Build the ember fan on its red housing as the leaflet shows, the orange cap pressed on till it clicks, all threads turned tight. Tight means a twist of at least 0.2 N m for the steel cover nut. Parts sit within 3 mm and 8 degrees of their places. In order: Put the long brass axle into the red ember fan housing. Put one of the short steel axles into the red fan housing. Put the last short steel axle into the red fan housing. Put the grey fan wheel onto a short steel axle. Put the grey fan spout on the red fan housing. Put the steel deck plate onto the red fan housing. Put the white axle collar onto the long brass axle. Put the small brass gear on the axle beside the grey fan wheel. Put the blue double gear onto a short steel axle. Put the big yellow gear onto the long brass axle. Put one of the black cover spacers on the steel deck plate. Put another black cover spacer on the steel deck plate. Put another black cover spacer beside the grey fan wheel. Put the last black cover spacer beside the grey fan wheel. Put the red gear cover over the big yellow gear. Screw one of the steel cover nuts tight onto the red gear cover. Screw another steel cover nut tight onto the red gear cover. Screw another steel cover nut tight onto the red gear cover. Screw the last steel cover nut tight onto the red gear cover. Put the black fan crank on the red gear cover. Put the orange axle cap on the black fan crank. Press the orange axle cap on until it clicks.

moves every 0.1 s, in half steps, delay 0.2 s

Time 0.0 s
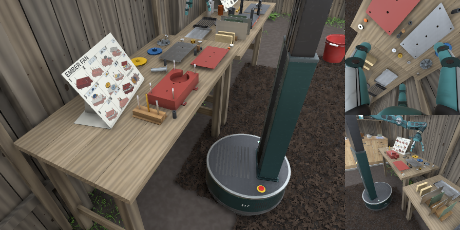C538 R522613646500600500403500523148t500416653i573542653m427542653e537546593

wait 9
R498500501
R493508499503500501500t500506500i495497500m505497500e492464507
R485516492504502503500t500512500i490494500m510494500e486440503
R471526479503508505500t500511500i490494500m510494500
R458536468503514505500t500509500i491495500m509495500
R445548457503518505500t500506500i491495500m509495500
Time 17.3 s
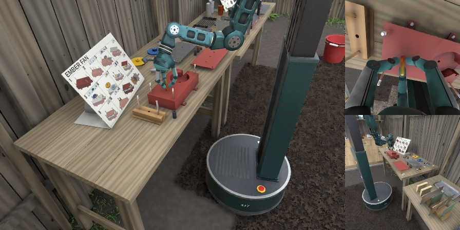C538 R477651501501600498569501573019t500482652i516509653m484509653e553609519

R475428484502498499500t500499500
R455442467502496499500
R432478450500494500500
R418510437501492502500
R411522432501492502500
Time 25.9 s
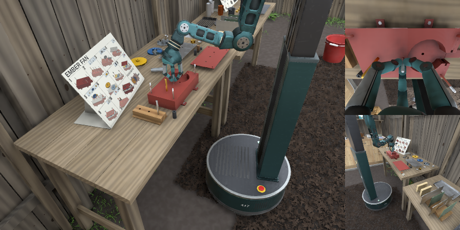C538 R485655516500600500585500553003t500491652i509505652m491505652e565611521

Ri491493494
Ri491493494
Ri491493494
Rt500503499i496497498m504498498
Rt500499500i500500501m499500500
Ri501500500
Rt500498500i501501500m499501500
Ri502501499m498501499
Rt500497499i503502499m497502499
Rt500495500i504502500m496502500
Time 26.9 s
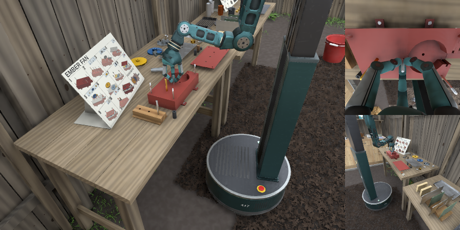C538 R485656516500600500585500553008t500488653i511506653m490506652e565611521

hold
hold
Rm499501500
R500494500
R500486500
R500470500t500495500i504502500m496502500
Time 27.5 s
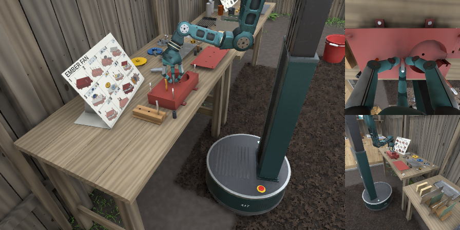C538 R485656516500600500585500553017t500483653i515508653m486508652e565611521

R500452500
R495434491
R490424481500496500500t500499500
R479434457500492500500
R469456430500488500500
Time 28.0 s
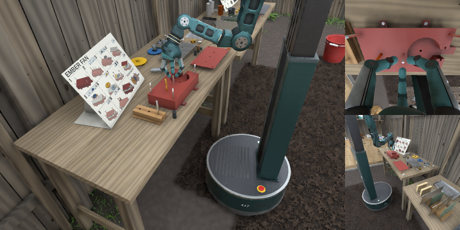C538 R485644515499600500585501553025t500478653i518510653m482510652e560610521

R464478413499486498500
R465494405499486498500
R467508404500486500500
R469516405500486500500
R470520407498488501500
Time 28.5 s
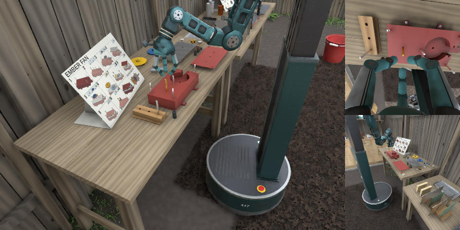C538 R477636495500600500578500563026t500478653i518511653m482510652e548607515

R472522410498488501500
R477524419498488501500
R482522433498490501500
R488518452498494501500
R493512470498496501500
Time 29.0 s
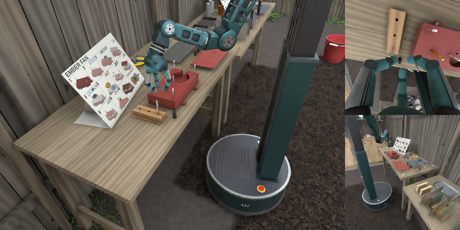C538 R470641472500600500570500571026t500478653i518511653m482510652e540602506

R497506486
R500502496
hold
hold
R498510501
